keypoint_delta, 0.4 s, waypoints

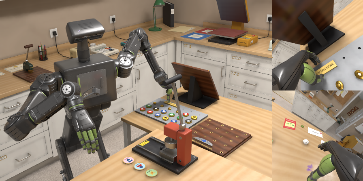R -213 708 1117, 0 100 0, 52 0 -85, 96, tips 15 -12 123, 21 106 124, 4 106 125, -13 107 122, -28 104 102. L 207 969 2038, 0 100 -2, -69 -1 -72, 39, tips 15 -20 124, 24 -73 125, 6 -74 125, -10 -40 66, -22 -39 59. Base. Camera 1822, -2 40 92, 100 4 0

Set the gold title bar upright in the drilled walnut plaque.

R500500500500500500500500500t500500500 L500527500497500498504500504t501500500i500500500m500500500r500500500l500500500 B500500500
